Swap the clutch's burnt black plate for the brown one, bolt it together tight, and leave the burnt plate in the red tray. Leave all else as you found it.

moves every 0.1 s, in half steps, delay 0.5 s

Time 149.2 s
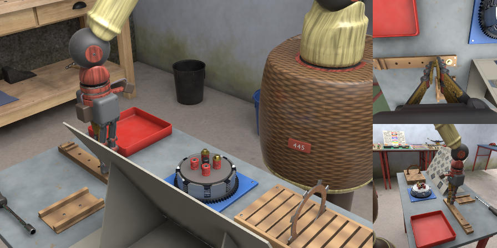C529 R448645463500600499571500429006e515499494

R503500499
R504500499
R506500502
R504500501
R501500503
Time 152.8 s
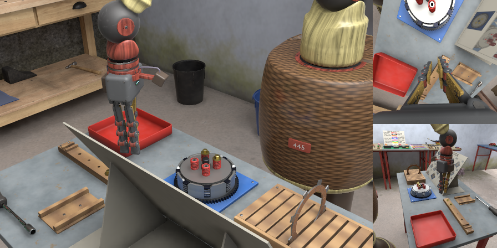C529 R466631462499600500466500406016e529485495

R588488495499614497500
R573498495500616500500
R549510497500592500500
R523524499501548498500
R504528501
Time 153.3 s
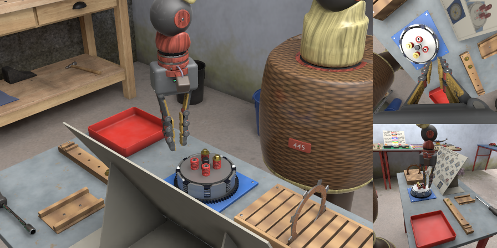C529 R492628460499600500402499481016e544476496

R499524502
R499512502
hold
hold
R503500503500456500500
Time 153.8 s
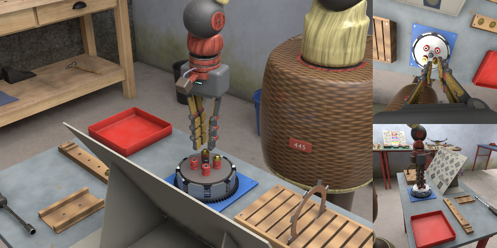C529 R505630459500600501414499551016e552474496

R503500503498412499500
R503500503498390499500
R503500505500394500500
R503500505500430500500
hold
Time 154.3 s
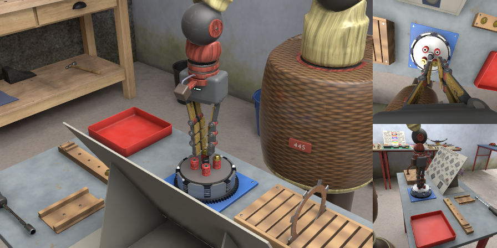C529 R505633459500600500413500549016e550475494

hold
hold
R501500503502500501492
R501500503502500501492
R501500503500500500484
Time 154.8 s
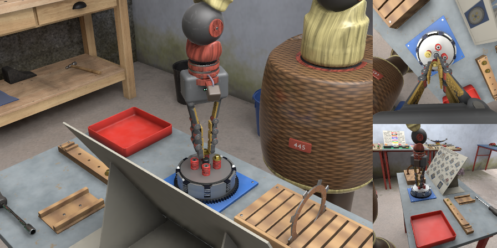C529 R505633459500600500403500476016e550475495

hold
hold
hold
hold
hold
hold
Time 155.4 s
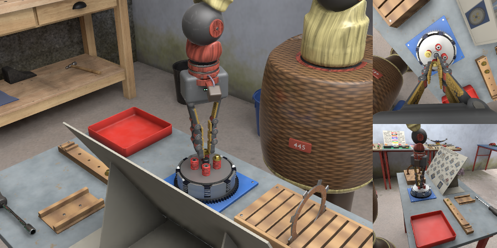C529 R505633459500600500403500475013e550475495

hold
R501500503500472500500
R501500504500426500500
R501500504500390500500
R501498504500376500500
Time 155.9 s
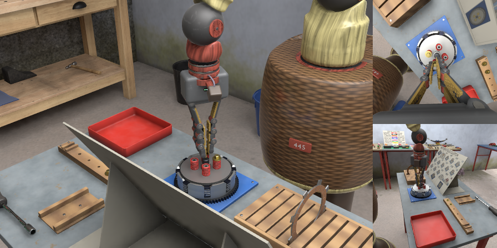C529 R505633459500600500403500475008e550475495

R499498504500374500500
R499498504500374500500
R499498502500376500500
R499498502500376500500
R499498502501376498500
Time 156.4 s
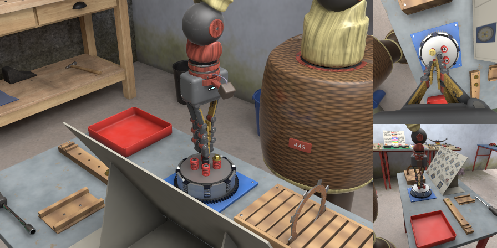C529 R505633460500600500423500436006e550475495

R499498502501376498500
R499498502500376500500
R499498502500376500500
R500498500500376500500
R500498500500376500500
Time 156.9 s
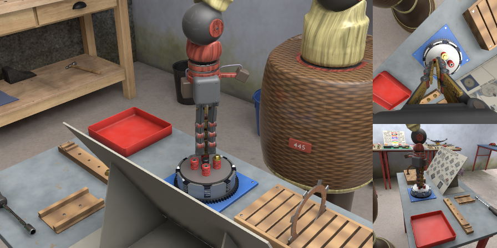C529 R505633460499600500525500403006e550475495

R502498501500376500500
R502498501500376500500
R502498501500374500500
R502498501500374500500
R502498501500376500500
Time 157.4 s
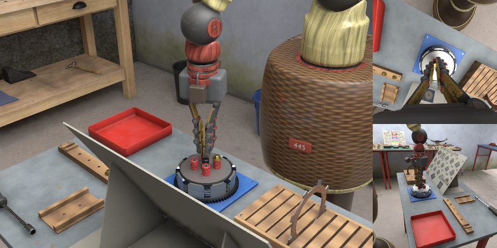C529 R504633459500600500598500479006e549475495

R501498503500376500500
R501498503501376498500
R501498503501376498500
R501498503500402500500
R501500503500450500500
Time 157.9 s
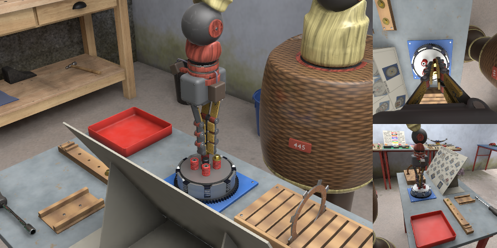C529 R505633459500600500561500579006e550475494

R501500503500486500500
hold
hold
R501498503500502500510
hold
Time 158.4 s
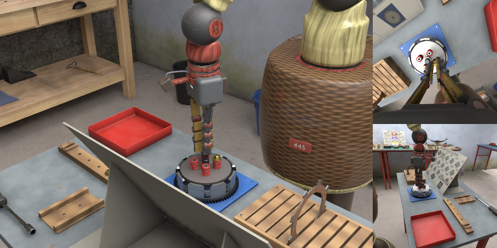C529 R505633459500600500462500593006e550475494

hold
R501500503500500500500
hold
hold
R501496503500526500500
R501486503500574500500
